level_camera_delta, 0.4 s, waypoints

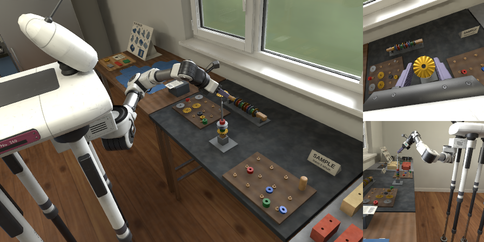R 107 582 992, 62 71 34, 48 0 -88, 53. Base. Camera 902, -7 58 81, 99 13 0

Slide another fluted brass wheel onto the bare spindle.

R498502520500499500495 B500500500
